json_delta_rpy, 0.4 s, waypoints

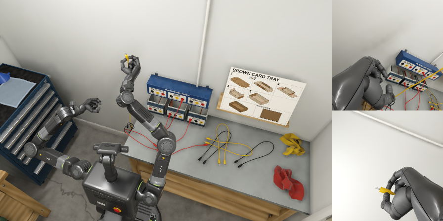R 507 61 774, 60 72 35, 77 -64 0, 1, tips 19 35 106, 20 57 108, 7 45 63, -10 43 56, -22 42 50. L 429 261 372, 31 -85 -42, -94 -34 0, 10, tips 17 -29 107, 18 -65 108, 6 -43 74, -10 -40 66, -21 -39 60. Base. Camera -314 -444 1602, 56 20 -81, 33 -94 -1

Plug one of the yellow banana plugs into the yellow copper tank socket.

{"right": {"position": {"x": 0.2, "y": -130.1, "z": 65.7}, "grip": 0.00, "thumb": {"thumb_x": 3.0, "thumb_y": 17.0, "thumb_z": -9.0}, "index": {"index_x": 2.0, "index_y": -15.2, "index_z": -10.1}, "middle": {"middle_x": 0.0, "middle_y": 0.1, "middle_z": 0.0}, "ring": {"ring_x": -0.2, "ring_y": 0.3, "ring_z": -0.1}, "little": {"little_x": 0.4, "little_y": 0.0, "little_z": -0.1}}, "left": {"position": {"x": 0.0, "y": 0.5, "z": -0.1}, "rotation": {"roll": -0.1, "pitch": 0.1, "yaw": 0.0}, "grip": 0.11, "thumb": {"thumb_x": -0.1, "thumb_y": 0.3, "thumb_z": 0.0}, "index": {"index_x": 0.0, "index_y": 0.1, "index_z": -0.2}, "middle": {"middle_x": -0.1, "middle_y": -0.3, "middle_z": -0.4}, "ring": {"ring_x": -0.2, "ring_y": 0.0, "ring_z": -0.7}, "little": {"little_x": 0.4, "little_y": -0.3, "little_z": -0.6}}, "base": {"forward": 0.1, "left": 0.0, "turn_left": 0.0}}
